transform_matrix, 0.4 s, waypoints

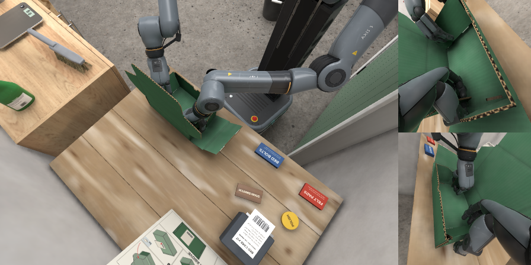R 603 -114 47, -1 0 -100, 56 83 0, 55, tips 17 11 124, 27 83 125, 6 82 124, -17 92 121. L 626 84 3, 13 38 -92, -49 83 27, 0, tips 13 -29 109, 24 -42 100, 6 -45 64, -14 -43 56. Base. Camera 782 320 754, -20 -27 -94, -76 64 -2
right matrix: -0.825 0.565 -0.008 0.603 0.565 0.825 0.001 -0.114 0.007 -0.004 -1.000 0.047; gripper: 0.055; thumb: 0.017 0.011 0.124; index: 0.027 0.083 0.125; middle: 0.006 0.082 0.124; ring: -0.017 0.092 0.121
left matrix: -0.861 -0.491 0.132 0.626 -0.415 0.829 0.376 0.084 -0.294 0.269 -0.917 0.003; gripper: 0.000; thumb: 0.013 -0.029 0.109; index: 0.024 -0.042 0.100; middle: 0.006 -0.045 0.064; ring: -0.014 -0.043 0.056
base: 0.000 0.000 0.000

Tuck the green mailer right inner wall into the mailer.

right matrix: -0.900 0.435 -0.014 0.606 0.435 0.900 -0.005 -0.116 0.011 -0.010 -1.000 0.042; gripper: 0.043; thumb: 0.017 0.016 0.124; index: 0.027 0.076 0.125; middle: 0.006 0.077 0.124
left matrix: -0.868 -0.482 0.120 0.623 -0.409 0.830 0.379 0.085 -0.282 0.280 -0.918 -0.015; thumb: 0.019 -0.052 0.098; index: 0.023 -0.036 0.100; middle: 0.006 -0.044 0.064; ring: -0.013 -0.043 0.056
